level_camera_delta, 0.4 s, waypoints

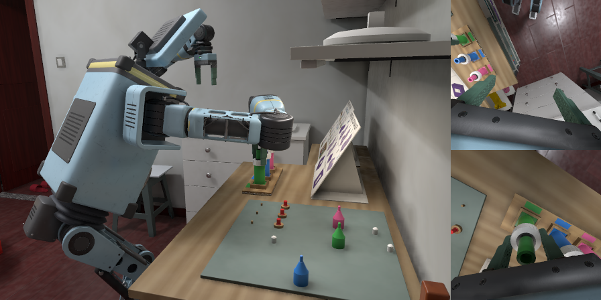R 119 357 1265, 0 100 -1, -41 0 91, 50. L -88 74 1559, 0 100 0, -60 0 80, 110. Base. Camera 476, -1 24 97, 100 3 0

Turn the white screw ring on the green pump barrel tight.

R500500500500597500490 L500500500 B500500500
